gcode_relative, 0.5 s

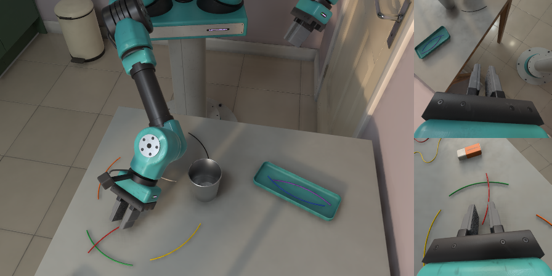R 962 -173 30, 58 -49 -65, -64 -76 0, 22. L 562 284 211, 34 -55 -76, -94 -21 -27, 13. Camera 1354 -2 768, -64 4 -77, 7 100 -1

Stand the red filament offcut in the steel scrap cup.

T1 G91 G1 X1.6 Y-1.2 Z-9.1
